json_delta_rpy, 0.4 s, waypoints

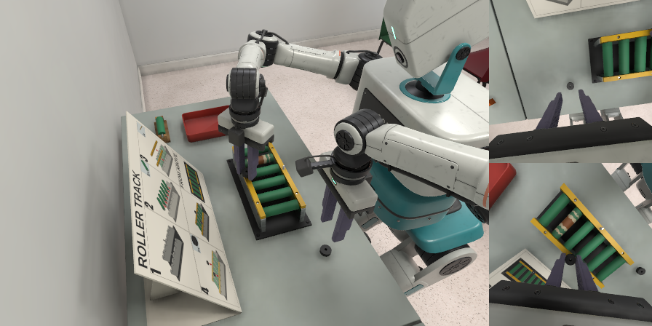R 452 -76 893, 0 0 -100, -63 78 0, 25. L 319 149 910, 0 0 -100, 4 -100 0, 42. Base. Camera 588 497 1495, -16 -70 -70, -97 25 -3

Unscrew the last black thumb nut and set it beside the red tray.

{"right": {"position": {"x": 0.1, "y": -1.2, "z": 13.5}, "rotation": {"roll": 0.1, "pitch": 0.2, "yaw": 0.0}, "grip": 0.00}, "left": {"position": {"x": 0.2, "y": -0.7, "z": 0.5}, "rotation": {"roll": 0.0, "pitch": 0.0, "yaw": -0.3}}, "base": {"forward": -0.2, "left": 0.0, "turn_left": 0.0}}
